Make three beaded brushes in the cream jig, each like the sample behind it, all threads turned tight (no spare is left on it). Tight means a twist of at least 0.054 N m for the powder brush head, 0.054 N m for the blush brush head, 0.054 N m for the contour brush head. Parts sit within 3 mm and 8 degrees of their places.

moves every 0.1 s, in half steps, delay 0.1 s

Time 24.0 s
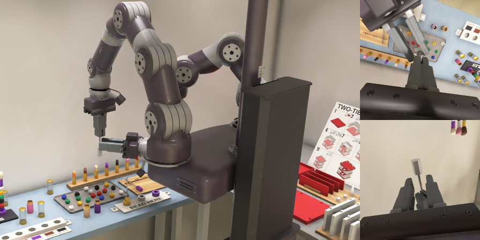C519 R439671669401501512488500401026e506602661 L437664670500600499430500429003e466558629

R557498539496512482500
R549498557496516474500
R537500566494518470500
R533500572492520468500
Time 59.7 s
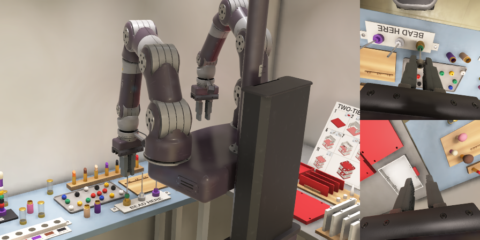C519 R526669738500600499407500462026e544559695 L461697665500600500421500438016e471572642

L500554498
L500562498
L500552498
L500534498
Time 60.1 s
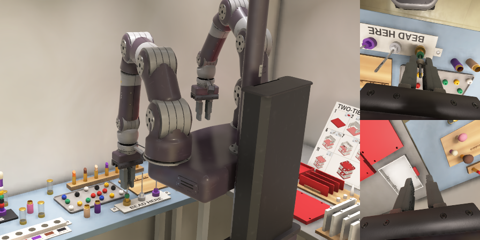C519 R526669738500600499407500462026e544559695 L461709665501600500421500438016e469582647

L500516498
hold
hold
hold
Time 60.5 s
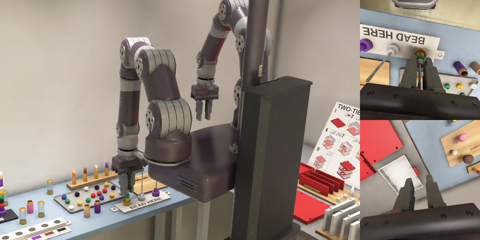C519 R526669738500600499407500462026e544559695 L461712665500600500421500438016e468587649

L500498498500500500510
hold
hold
hold
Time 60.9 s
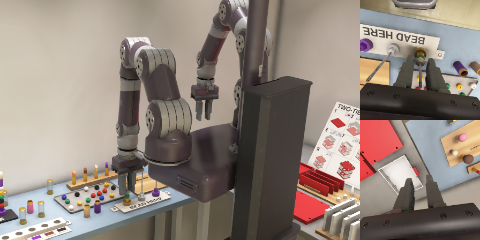C519 R526669738500600499407500462026e544559695 L461712665500600500421500438026e468587648

L502496496
L502482496500502500500
L500464498500506500500
L500432500500510500500
L498412500500516500500
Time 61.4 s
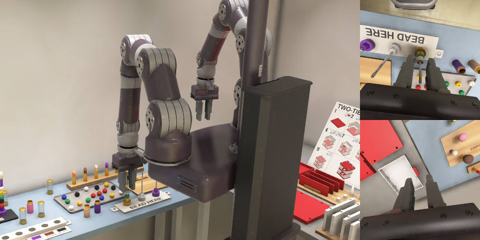C519 R526669738500600499407500462026e544559695 L461708665500600500420500440026e469583647

L484424514500526500500
L468454528498534500500
L455480541498536500500
L451498545500538500500
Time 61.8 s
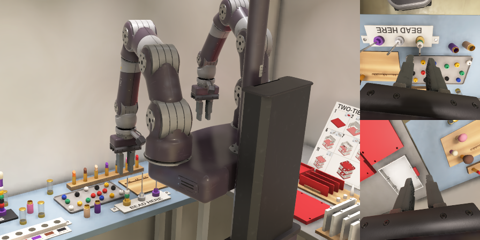C519 R526668737500600499407500462026e544559695 L458694668500600500411500455026e470572642

L451508545500538500500
L455510541500538500500
L460516537502538502500
L464526534502538502500
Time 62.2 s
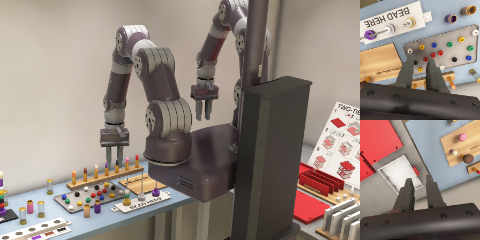C519 R526669738500600499407500462026e544559695 L447695679500600499401500485026e464580646

L470538528502538500500
L474550524502538500500
L482564516502538500500
L490572510502534502500
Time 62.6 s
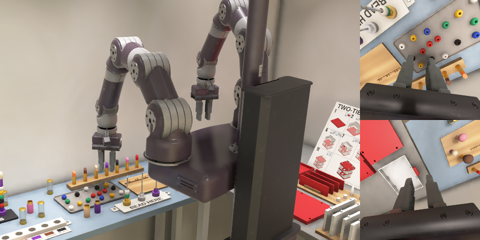C519 R526669738500600499407500462026e544559695 L441705685500600499401501514026e460592650

L496562504502526502500
L500544498502518502500
L500522496
hold
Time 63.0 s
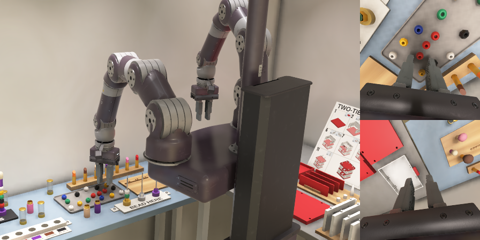C519 R526669738500600499407500462026e544559694 L440716686500600499405500530026e459600652

hold
L502498498
hold
L502506498500500498500
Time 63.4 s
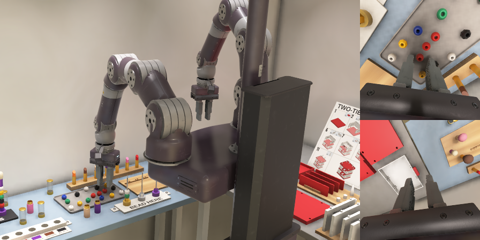C519 R526669738500600499407500462026e544559695 L440717686499600500405499531026e459600652

L502514498
L500522498
L500524500
L500522498
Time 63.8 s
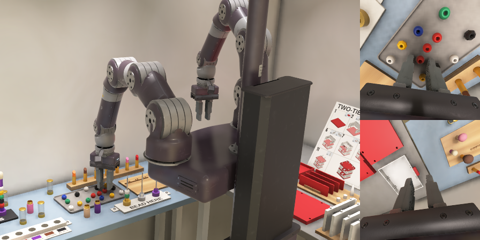C519 R526669738500600499407500462026e544559695 L440721686500600500405501531026e458603653

L500516498
L500508498
hold
hold
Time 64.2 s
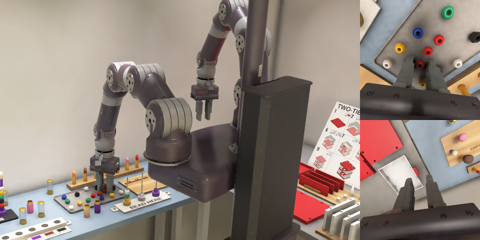C519 R526669738500600499407500462026e544559695 L440724686500600500405500531026e458607653

L500500498500500500486
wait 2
L500498498500500500494
L500496498
L500484498502498500500
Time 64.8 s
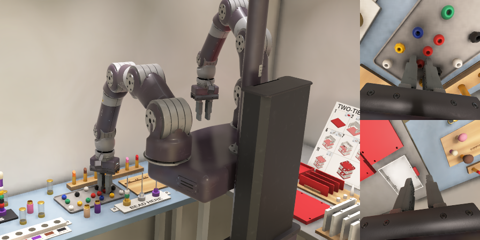C519 R526669738500600499407500462026e544559695 L440724686500600500405501531016e458607653

L502468498502496500500
L502442496500492500500
L502420496498488500500
L502406494498486500500
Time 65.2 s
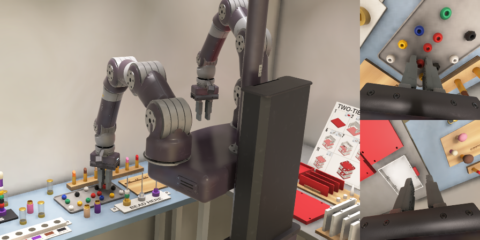C519 R526669738500600499407500462026e544559695 L440717686500600501404500528016e458601652

L508404490498484498500
L522408476500482498500
L537420460500480500500
L553444443498480500500
